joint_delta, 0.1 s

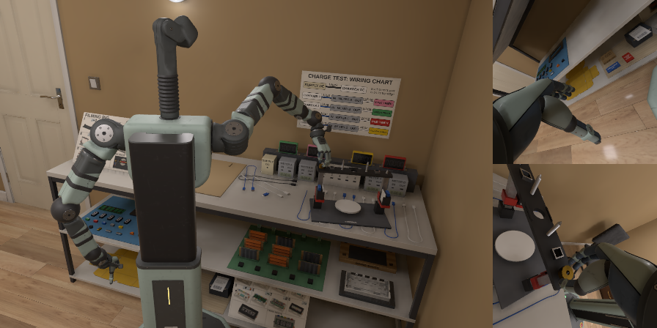R joints 125 25 -40 76 26 -63 97, 323 -612 1015, 1 0 -100, -96 -28 -1, 30, tips 14 18 105, 20 61 106, 5 60 105, -8 36 47. L joints 154 146 -44 65 -26 -1 -131, 167 303 527, 1 -2 -100, -100 0 -1, 81, tips 13 10 103, 18 -89 104, 3 -90 105, -11 -90 102. Torso joints 783. Base. Camera -1079 -199 1620, 91 -5 -40, -4 -100 3

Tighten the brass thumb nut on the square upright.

R546419441672390748358501t499500500i500501500m500501500r500499504 L498498500505500503500500t500500500 T499 B500500500
